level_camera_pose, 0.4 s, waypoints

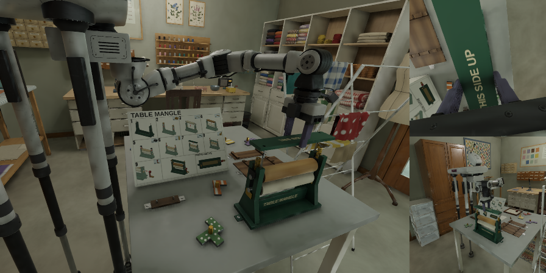R 292 230 552, 0 100 0, 37 0 -93, 54. Base. Camera 500, 2 39 92, 100 -6 0
R573557388500600500537500407054 B500500500

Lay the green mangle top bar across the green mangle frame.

R573559388500600500537500407044
